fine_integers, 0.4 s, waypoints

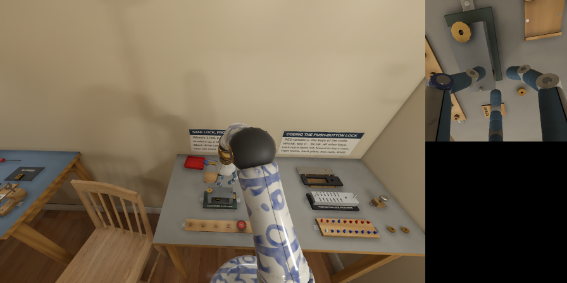R 554 117 112, 1 2 -100, 78 -63 0, 35, tips 0 -26 147, 22 12 146, -23 12 146. Base. Camera 25 155 806, 77 3 -64, 4 -100 0
55435,11688,11212,-28244,-13485,-261,3517,0,-2561,14679,2205,1232,14630,-2269,1244,14621,0,0,0

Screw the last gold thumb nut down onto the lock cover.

57025,8724,11254,-20848,-23220,-335,3527,0,-2559,14683,2246,1235,14635,-2292,1232,14649,5,-2,-3
